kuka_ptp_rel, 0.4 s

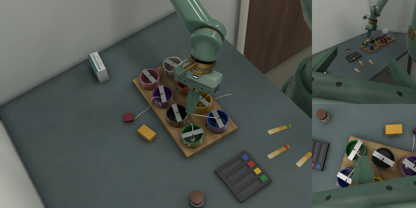R joints 60 77 -100 120 41 -61 103, 378 -390 105, 46 -12 -88, -25 -97 0, 0. L joints -30 21 3 129 123 -74 92, 250 112 231, 28 -96 -7, -87 -23 -43, 110. Torso joints 429. Camera 963 -207 1043, -51 -25 -83, -30 95 -10

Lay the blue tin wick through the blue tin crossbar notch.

R: PTP_REL {A1 -2.20, A2 -0.77, A3 -0.82, A4 -5.01, A5 -4.33, A6 7.51, A7 -4.38}
